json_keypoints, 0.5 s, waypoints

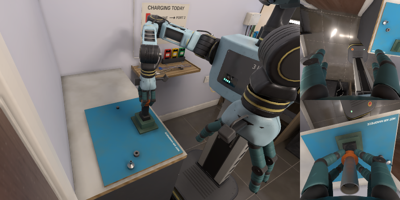R 400 -231 153, 0 0 -100, 31 95 0, 19, tips 19 -18 131, 19 17 131, -19 17 130, -19 -17 131. L 457 175 303, 0 0 -100, 0 -100 0, 112, tips 19 66 131, 19 -66 131, -19 -66 131, -19 66 131. Base. Camera 729 237 586, -48 -64 -59, -83 55 7
{"right": {"points": [400.0, -231.2, 273.3, 394.0, -249.6, 153.3, 406.0, -212.6, 153.3], "thumb": [18.7, -18.1, 130.5], "index": [18.6, 17.0, 131.0], "middle": [-18.6, 16.7, 130.5], "ring": [-18.6, -17.0, 130.8]}, "left": {"points": [457.4, 175.3, 422.8, 457.3, 109.4, 302.8, 457.2, 241.1, 302.8], "thumb": [18.6, 66.1, 131.0], "index": [18.6, -66.1, 131.1], "middle": [-18.6, -66.1, 131.1], "ring": [-18.6, 66.1, 131.0]}, "base": [0.0, 0.0, 0.000]}

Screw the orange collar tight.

{"right": {"points": [399.7, -231.6, 273.8, 404.0, -255.3, 153.8, 395.1, -207.7, 153.8], "thumb": [19.3, -22.0, 130.5], "index": [18.6, 21.4, 131.1], "middle": [-18.6, 22.7, 130.7], "ring": [-18.6, -21.4, 130.9]}, "left": {"points": [457.6, 175.6, 422.7, 457.5, 109.7, 302.8, 457.3, 241.4, 302.7]}, "base": [-0.1, -0.1, 0.000]}
